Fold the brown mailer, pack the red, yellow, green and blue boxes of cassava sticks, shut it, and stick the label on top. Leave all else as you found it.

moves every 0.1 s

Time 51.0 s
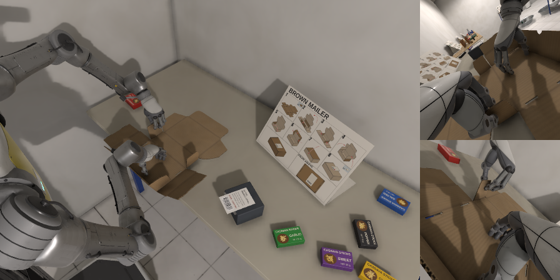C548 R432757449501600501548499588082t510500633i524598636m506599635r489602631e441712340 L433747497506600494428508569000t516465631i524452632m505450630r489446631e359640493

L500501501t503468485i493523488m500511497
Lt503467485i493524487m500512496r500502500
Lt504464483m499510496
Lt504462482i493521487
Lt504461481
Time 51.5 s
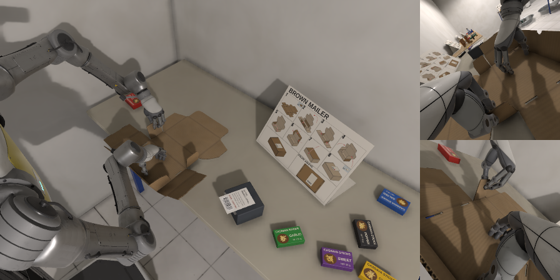C548 R432757449501600501548499588082t510501633i524598636m506600635r489602631e441712340 L433747498505600494428508569000t516467632i523454633m506454633r489448631e359640493

R501502497t500500501i500503500m500502501r500501500 Lt504461481
R500487497t499496501i500508500m500506501r500505500 Lt504461481
R501469498t498490500i500510500m500510501r500509500 Lt504461482
R500455498501501500500t498490499i500510499m500510500r500509500e508494507 Lt504461482i493520488
R496451496502501499500r500507500 Lt504461482
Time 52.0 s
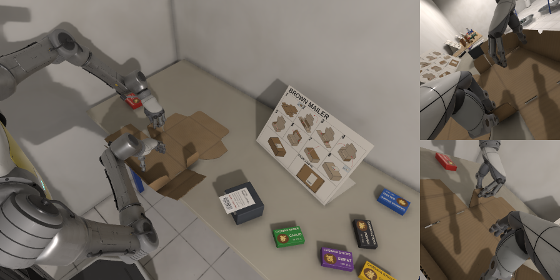C548 R432744448501600502549498587103t509491633i525611635m506611636r489611631e442711341 L433747498505600494428508569000t516467633i523455632m506454633r489448631e359639493

R491452493504501497500 Lt504461481
R481464486505501497500 Lt504461481i494519488
R469483478505501497500 Lt504460481m499508495
R469508479505501497500e486510483 Lt504461481
R481531488505501496500e491509482 Lt504461481
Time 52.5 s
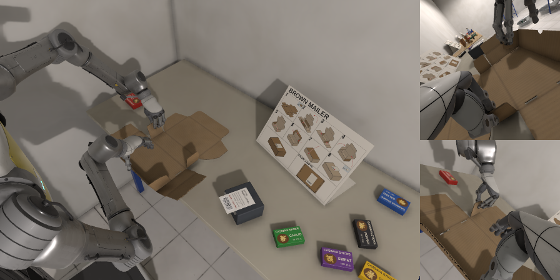C548 R421736441506599511550487585104t509490633i524612635m506612636r489613631e438714337 L433747498505600495428508569000t516467633i523455632m507454633r489448631e359639493

R495545497505501497500e495506484 Lt504461482e505502499
R502550502505501497500e496505487 Lt504461481
R505546504505501498500e497503491 Lt504461482
R506539505504501498500e498502496 Lt504461481
R507531505504501498500e499500499 Lt504461481m498509494
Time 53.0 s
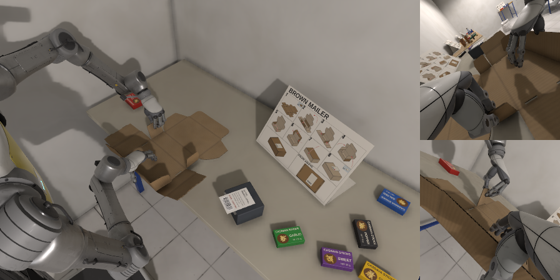C548 R422757443511598517551479583104t509490633i524612635m506612636r489613631e436716331 L433747498505600495428508569000t516467633i523455632m507454633r489448631e359639493

R507523505 Lt504461481
R506515503502500499500 L498501496502500498500t504461481
R504510501501500500500 L495498493506500494500t504461481
Rm500500501 L492496490510500491500t504461481
L490495488512501488500t504461481
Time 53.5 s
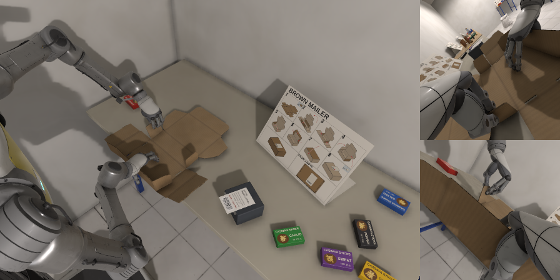C548 R424762445515596523551472582104t509490633i524612635m506613634r489613631e435716331 L432745496515599505429507570000t516467633i523455632m506454632r489448631e352637494

R502507499i501500500 L490495486513501487500t504461481
Rm500499502 L489495485513500486500t504461481
L489496484513500486500t504461481i494519488
Rm500497502 L489498484514500486500t504461482
Rt500501500m500496502 L489499485514500486500t504461482
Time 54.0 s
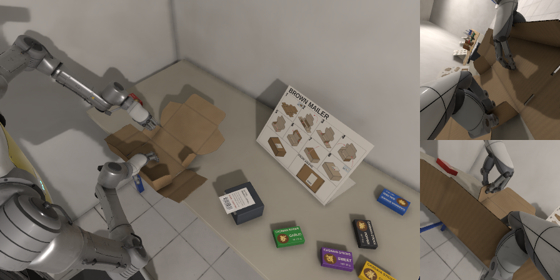C548 R424762445515596524551472582104t509490633i525613635m507615634r489613631e435716330 L428743491538588528431507572000t516467633i523455632m506454632r489448631e327646493

Rm500496503 L488500485514500486500t503461482
Rm500495503 L487501485511500489500t503462482m498510494
L486501483506500494500t503462482m498510493
Rm500494502 L486503481t503462482
Ri499499500 L487506481t503462482
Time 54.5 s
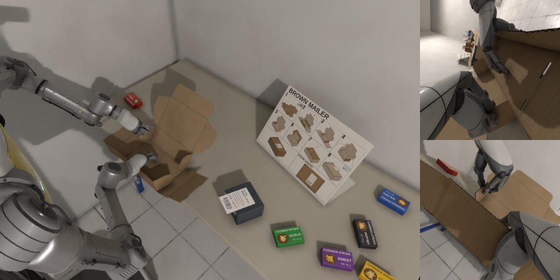C548 R424762445515596524550472582104t509490633i525613635m507615635r489613631e436716330 L423743485548578539432506573000t516467633i523454633m506454632r489448631e308661484

Ri499498500m499494502 L487509482t503462482
Ri499497501 L487512483t503462482
Rt500501500i500496501 L488513485t503462482
Ri500495502m499493502 L489514488t503462482
Rt500501500i500495501 L493512491t503462482
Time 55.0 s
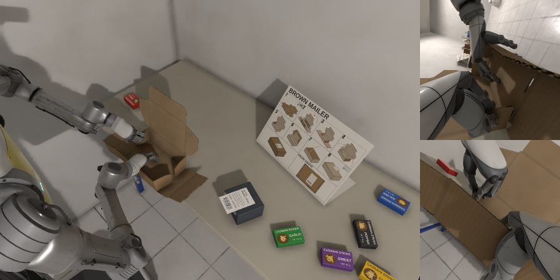C548 R424762446515596524550471582104t509491633i525610635m507614635r489613631e436716330 L417748478548578539432506573000t516467633i523454633m506454632r489448631e302666479

Rt500502500i500494502m499493502 L496509494t503462482
Rt500503500i500494501 L499505497t503462482
Rm499492501 Lt503462482
Ri500494501 Lt503462482
Lt503462482
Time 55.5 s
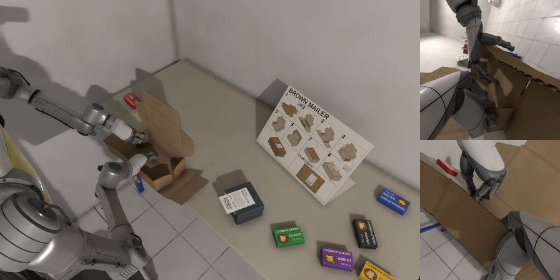C548 R424762446515596524550471582101t509494633i525609635m507613635r489613631e436716331 L416749478548578539432506573000t516467633i523454633m506454632r489448631e302668478

Ri500493502 Lt503462482
Ri500492502m499493502 Lt503462482
Ri499491502 Lt503462482
Lt503462482
Ri499491502 Lt503462482
Ri500490502m499493502 Lt503462482
Lt503462482
Lt503462482
Lt503462482
Lt503462482
Rm498493502 Lt503462482
Lt503462482
Lt503463482
Lt503463482
Lt503463482i493520487
Lt503463483
Rm499493501 Lt503463483
Lt503463482
Lt503463482
Lt503463483
Lt503463483
Lt503463483
Lt503463483
Lt503463483
Lt503463483
Lt503463483
Rm499494501 Lt503463483
Lt503463483
Re493502501 Lt503463483
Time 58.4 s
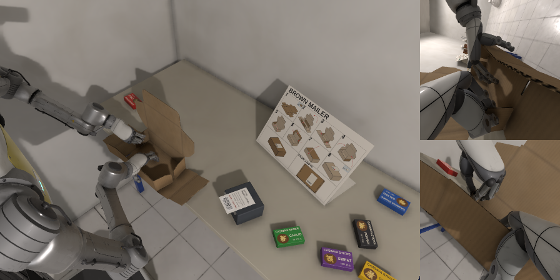C548 R424762446515596524550471582100t509494633i524607636m507613635r489613631e436716331 L416749478548578539432506573000t516467632i524454633m506454632r489448631e301668478

Re478506497 Lt503463483
Re465508494 Lt503463483
Re459508494 Lt503463483
Re458506496 Lt503463483
Re470503499 Lt503463483
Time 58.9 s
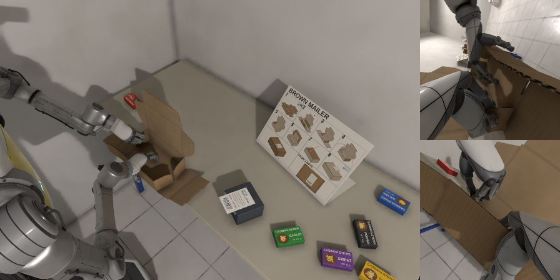C548 R424762446514596524550472582100t509494633i524607636m506613635r489613631e420720327 L416749478548578539432506573000t516467632i524454633m506454632r489448631e301668478

Rm499494502 Lt503463483
Lt503463483
Lt503463483
Lt503463483i493521487
Lt503463483
Re490500503 Lt502463483
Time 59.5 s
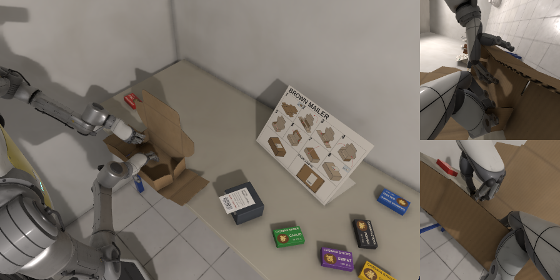C548 R424762446515596524550472582100t509494633i524607636m507612635r489613631e417720326 L416749478548578539432506573000t516467632i523454633m506454632r489448631e302668478

Re479500503 Lt502463483
R501506497t501505502i500492502m499495500r500499500e476500502 Lt502463483
R500494495t501504501i500495500m500494500r500495500e492500502 Lt502463483
R497479493t500503501i500496500m500491500r500492500e514500501 Lt502463483
R495463492t500499500i500499499m500495500r500490500e515499502 Lt502463483
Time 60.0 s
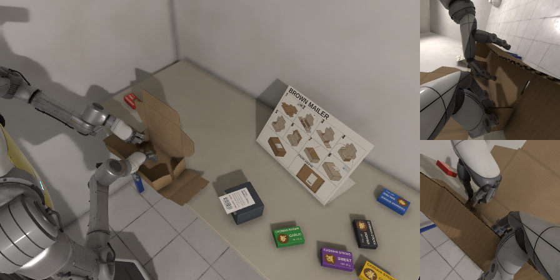C548 R423756444514597522551474582090t510498634i524603636m506605635r489607631e413721325 L416749478548578539432506573000t516467632i523454633m506454632r489448631e301667478

R493453490i500500499m500495500r500495500e502499502 Lt502463483
R493449487t500505501i500499500m500499500r500496500e494500501 Lt502463483i493521486
R494451482t501526501i500488502m500493500e494501498 L499504499t502463483
R500463469501500499500t500500499i500499500m500498500e499503482 Lt502463483
R507477457503499498500t500497499i500501499e505505463 Lt502463484
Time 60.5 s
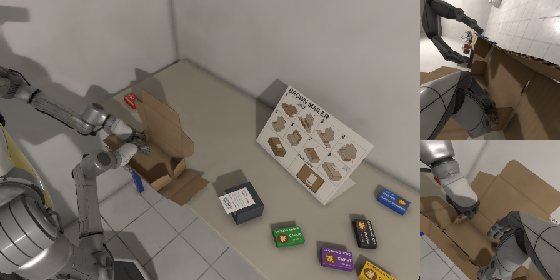C548 R421735436514597522551474582070t512512636i525596637m506600635r489602631e413721321 L416749478548578539432506573000t516467632i523454633m506454632r489448631e301668478

R513490448504498498500e510504448 Lt502464484
R515497446505498498500e513501440 Lt502464484
R515501446505498497500 Lt502463484
R515502446505498497500 Lt502463483
R518508449505497497500 Lt502463483
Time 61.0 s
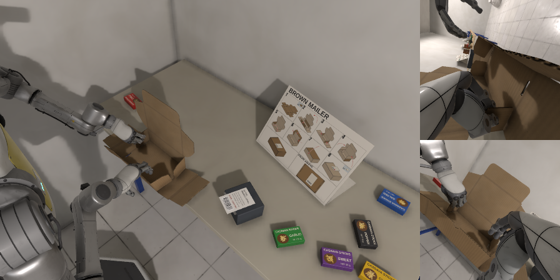C548 R429733407517593532546463581084t510501634i525601635m506601635r489602631e418721290 L416749478548578539432506573000t516467633i523454633m506454632r489448631e301668478

R522516452506497497500e516482435 Lt502463483
R525526460506498497500e514480443 Lt502463484
R527534469506498497500 Lt502464484
R529539474506498497500 Lt502463484
R528540476506497497500 Lt502463484
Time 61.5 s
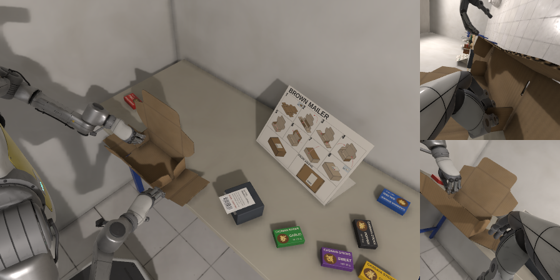C548 R441747392520589542541454579084t510501634i525601635m506601635r489601631e422712264 L416749478548578539432506573000t516467633i523454633m506454632r489448631e301668478

R525537479505498497500 Lt502463484
R522532482505498497500 Lt502463483
R522529485505498498500 Lt502463483
R523532487503498498500e408511546 Lt502463483
R524534489503498498500 Lt502463483
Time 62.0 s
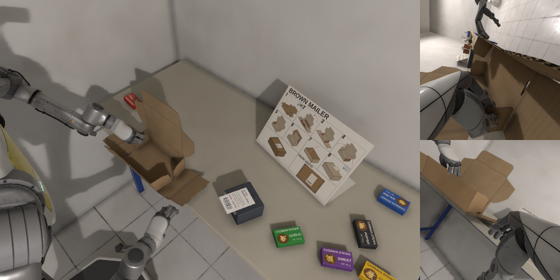C548 R453764383522584549535446577084t510501634i525601635m506601635r489601631e393713269 L416749477548578539431506573000t516467633i523454633m506454632r489448631e301668478

R526523504505498498500 Lt502463484
R527511521505498498500 Lt502464484m498510494
R524495522504495498500 Lt502464484
R515481510502491499500e548503479 Lt502464484
R509476499500486499500 Lt502463484
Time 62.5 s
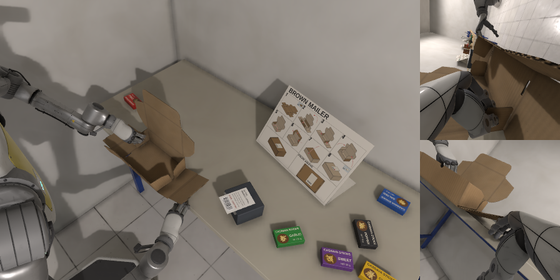C548 R465766389519580558525439576084t510501634i525601635m506601635r489601631e398718280 L416749478548578539432506573000t516467633i523454632m506454632r489448631e301667478

R508478497500482500500 Lt502463484
R509480499500481500500 Lt502463484
R509480501500480500500 Lt502463484
R507480502500480501500 Lt502463484
R506481504500480501500 Lt502463484
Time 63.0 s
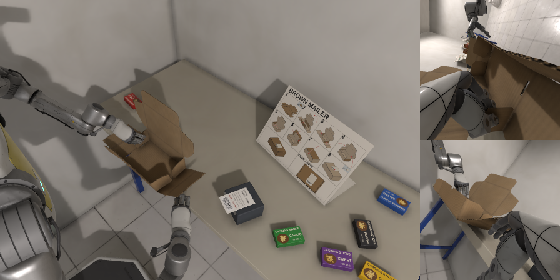C548 R468756390499580560498440580084t510501634i525601635m506601635r489601631e429713268 L416749477548578539431506573000t516467633i523454633m506454632r489448631e301668478

R505481506500479501500 Lt502464484
R504481507500479500500 Lt502464484
R503481509500480500500 Lt502464484
R502481511500480501500 Lt502464484
R501482512499480501500 Lt502464484
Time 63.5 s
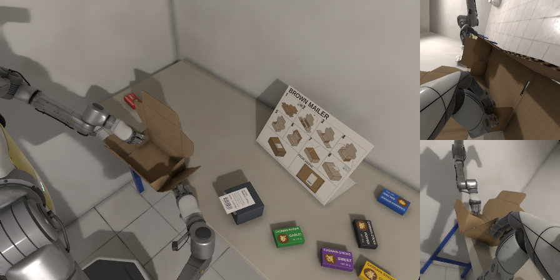C548 R469747394477580556470440574084t510501634i525601635m506601635r489601631e453707274 L416749477548578539431506573000t516467633i523454633m506454632r489448631e301668478

R500482513498480499500 Lt502464484
R499483515497481498500 Lt502464484
R498483516495481497500 Lt502464484
R498488511496487498500 Lt502464484
R499494504498494499500 Lt502464484
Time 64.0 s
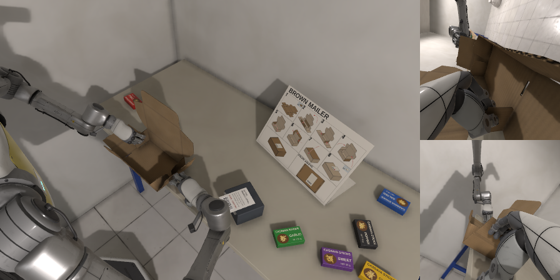C548 R469740401466584543447445565084t510501634i525601635m506600635r489601631e471699287 L416749477548578539431506573000t516467633i523454633m506454632r489448631e301668478

Rm500501500 Lt502464484
Lt502464484
Lt502464484
Rm501502499 Lt502464484
Lt502464484
R498499500 Lt502464484i493521486
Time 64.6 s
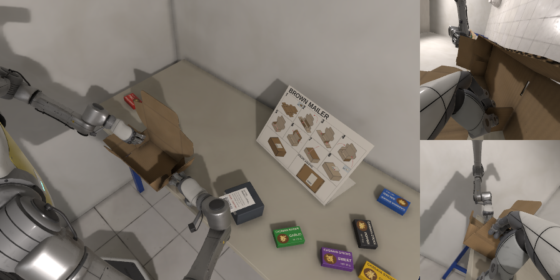C548 R468740401466584542447445565084t510501634i525601635m507601635r489601631e472699287 L416749477548578539431506573000t516467633i523454633m506454632r489448631e301668478

Rm500501500 Lt502464484
Lt502464484
Lt502464484
Lt502464484
R499498502500498500500i500497500m500497500r500498500 Lt502464484
R497493509498493498500t501504499i500494500m500493500r500494500 Lt502464484
R495488517496489496500t501507499i500491500m500491500r500491500 Lt502464484m498511494
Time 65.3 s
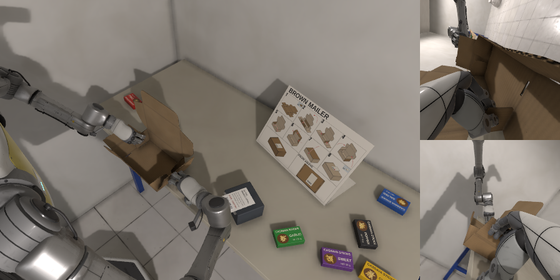C548 R468739401465584541446446564083t510501634i525600635m507600635r489600631e474698290 L416749477548578539431506573000t516467633i523454632m506454632r489448631e301668478

R494486522495491495500t502510500i500495500m500495501r500490500e518489531 Lt502464484
R493486523495495495500t501505500i500495500m500495500r500495500 Lt502464484
R491486523495498495500t501505500i500495500m500496500r500497500 Lt502464484
R490487524495499494500t500506500m500498500 Lt502464484
R489489524495500494500t501522497i500488499m499494499 Lt502464484
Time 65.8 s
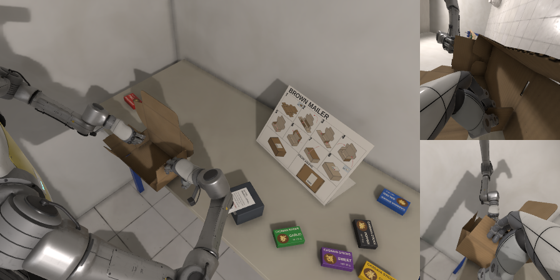C548 R464732414470591529434458562060t512512634i524589635m507588635r489590631e482692304 L416749477548578539431506573000t516467633i523454632m506454632r489448631e301668478

R490490523495500495500t500501500i501500500m500501500 Lt501464484
R493493515496500497500i500502500 Lt501464484
R496495510498501496500m500505501 Lt501464484m498511493
R494496512499501493500 Lt501464484
R492496517499500489500 Lt501464484
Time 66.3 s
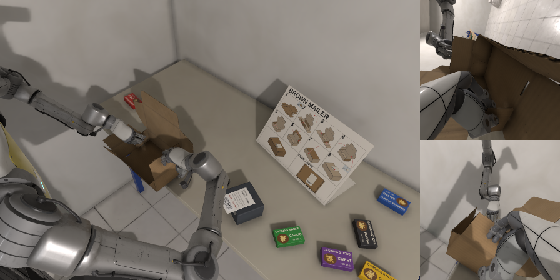C548 R460729422478595523431469565059t513514634i525589635m507588635r489590631e486688313 L416749477548578539431506573000t516467633i523454632m506454632r489448631e301668478

R491499521499500486500 Lt501464484
R492503521499501484500m500503500 Lt501464484
R494508518498502482500 Lt501464484
R496511515498502483500 Lt501464484
R499511511499502486500m500499500 Lt501464484
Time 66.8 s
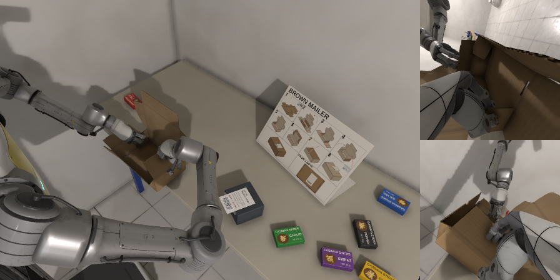C548 R458732432506598520426491567059t512513634i525586635m507591635r489590631e491680325 L416749477548578539432506573000t516467633i523454632m506454632r489448631e301668478

R500510507500502490500i500503500 Lt501464484
R501510504501502493500i500504501m500498500 Lt501464484
R501510502502501494500 Lt501464484m498511492
R501511500503500495500i500504501 Lt501464484
R501512500503500496500 Lt501464484
